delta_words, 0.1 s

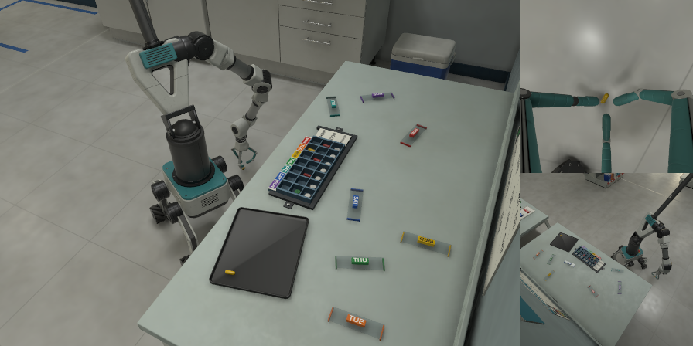R -211 1725 1943, 0 100 -1, 73 0 -69, 27, tips 0 -20 168, 17 10 168, -17 10 167. Base. Camera 1744, -5 68 74, 100 7 0

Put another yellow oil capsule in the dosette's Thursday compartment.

R down 22 near 2 ccw 1 open 1i501501500m499500500 B500500500
